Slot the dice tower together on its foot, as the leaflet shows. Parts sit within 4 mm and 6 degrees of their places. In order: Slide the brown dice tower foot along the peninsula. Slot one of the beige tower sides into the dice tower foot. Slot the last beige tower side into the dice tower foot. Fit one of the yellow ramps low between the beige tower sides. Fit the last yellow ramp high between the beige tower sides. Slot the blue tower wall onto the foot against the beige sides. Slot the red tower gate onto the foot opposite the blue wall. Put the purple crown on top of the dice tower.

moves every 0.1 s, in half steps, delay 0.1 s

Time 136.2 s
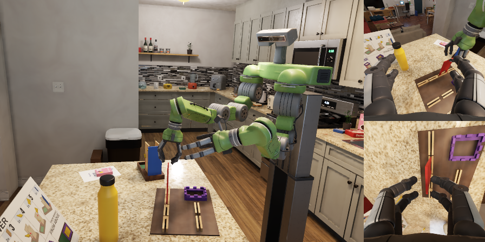C514 R490617547484599494599516500026t518478646i518521646m482521646r482479646e554572604 L516581489417538540544500590120t519568647i518432647m482432647r482568647e605589524

R504540500498500500500
R504546502t500505499i500492498m500493498r500507498
R502534504t500503500i500498500m500497500r500503500
R502520504t500503499i500496499m500496499r500504499
Rt500500501i500501501m500501501r500499501
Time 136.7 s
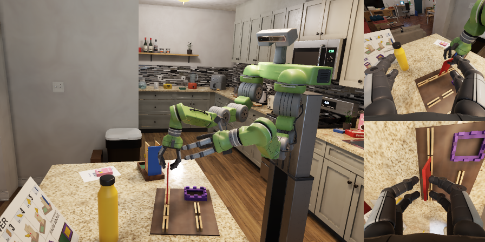C514 R490625546485599493599516500017t518482646i518516646m482517645r482483645e554577605 L516581489417538540544500590120t519568647i518432647m482432647r482568647e605589524

Rt500502500i500497500m500497500r500502500
Rt500505499i500492498m500492498r500507498
Rt500504500i500497500m500497500r500503500
Rt500504501i500497501m500497501r500503501
Rt500503501i500498502m500499502r500501502
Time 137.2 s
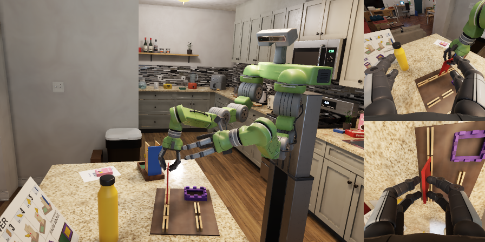C514 R490626546484599493599516500008t518487646i518511645m482512645r482487645e554577605 L516581489417538540544500590120t519568647i518432647m482432647r482568647e605589524

Rt500504500i500497501m500497501r500503501
Rt500505500i500495500m500495500r500504500
Rt500505500i500494500m500495500r500505500
Rt500500499i500499499m500495500r500505500
Rt500503498i500494497m500496498r500504498
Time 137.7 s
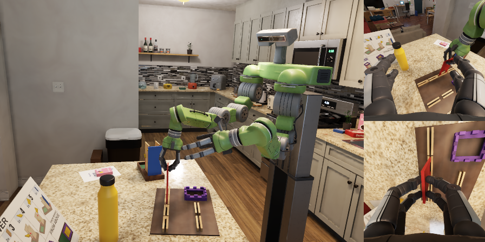C514 R490626546484599493599516500003t519491648i518510648m482510647r482490647e554577605 L516581489417538540544500590120t519568647i518432647m482432647r482568647e605589524

Rt500508496i500489494m500490495r500509495
Rt500512495i500484492m500486492r500514492
Rm500485493r500515493
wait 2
R504496502
R504486502
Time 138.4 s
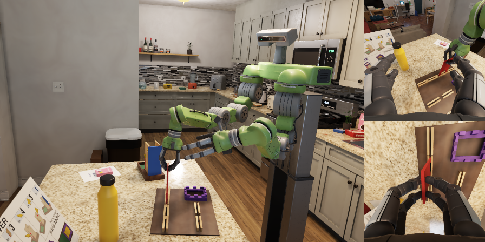C514 R490627546485599493599515500001t519491646i518508646m482508646r482491646e554577605 L516581489417538540544500590120t519568647i518432647m482432647r482568647e605589524

R502476504
R502472504
R504472504
R504470504
R502470504
